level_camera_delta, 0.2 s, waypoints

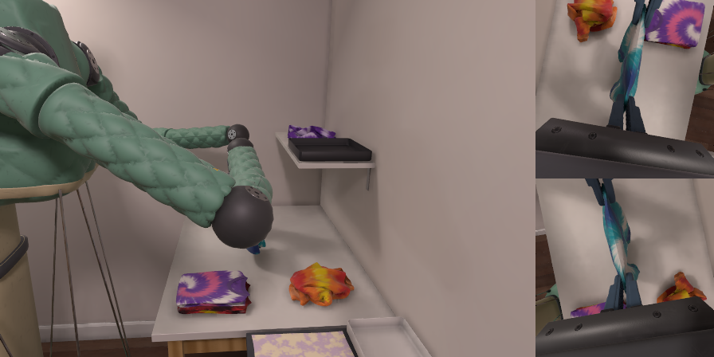R -59 439 1250, 10 92 39, 98 -15 10, 7. L -75 438 1393, 17 92 -36, -98 14 -10, 6. Base. Camera 1472, 1 27 96, 100 -2 0

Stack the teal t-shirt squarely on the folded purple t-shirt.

R500499472500500500493 L500498472500499500494 B500500500
